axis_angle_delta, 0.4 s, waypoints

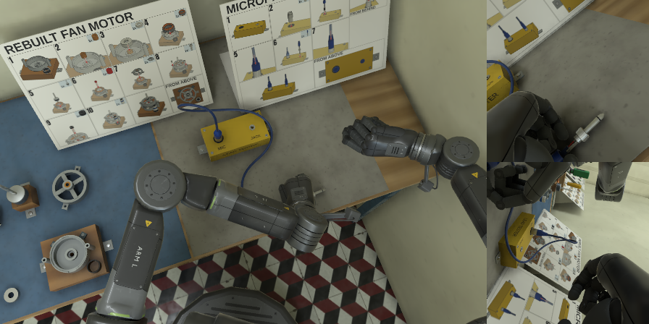R 621 -195 968, 74 54 -40, -51 84 19, 12, tips 17 28 107, 17 66 108, 6 43 74, -10 40 66, -22 39 59. L 474 -116 802, 4 -13 -99, -96 -27 0, 9, tips 17 -30 106, 18 -64 108, 6 -44 74, -10 -41 66, -22 -39 60. Base. Camera 200 4 1876, 31 4 -95, 14 -99 0

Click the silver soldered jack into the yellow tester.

right position: 0.0 0.0 0.0; rotation: -1.00 0.00 0.05 0.1; gripper: 1.3; thumb: 0.0 -0.1 0.0; index: 0.0 0.0 0.0; middle: 0.0 0.0 0.0; ring: 0.0 0.0 -0.1; little: 0.0 0.0 0.0
left position: 0.1 0.0 -0.2; rotation: -0.82 -0.53 0.20 0.1; gripper: 0.4; thumb: 0.0 -0.5 0.0; index: 0.0 0.5 0.0; middle: 0.0 0.0 -0.1; ring: 0.0 0.1 0.0; little: 0.0 0.0 0.0
base: 0.0 0.0 0.0
